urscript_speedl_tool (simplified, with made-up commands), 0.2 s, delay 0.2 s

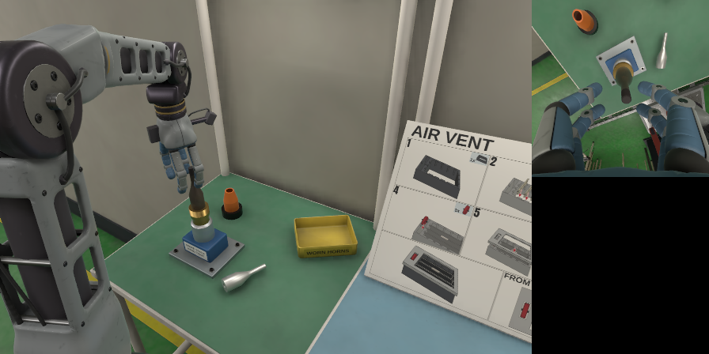R -207 457 700, -1 100 -1, 51 0 -86, 50, tips 18 -33 147, 18 33 147, -18 32 146, -18 -32 146. Camera 684, -3 55 83, 100 6 0

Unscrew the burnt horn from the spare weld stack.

speedl(in_tool([-0.002, 0.001, 0.078, -0.01, -0.01, 0.68]), a=5)
rq_move(155)
set_thumb([0.000, 0.000, 0.000])
set_index([0.000, 0.000, 0.000])
set_middle([0.000, 0.000, 0.000])
set_ring([0.000, 0.000, 0.000])
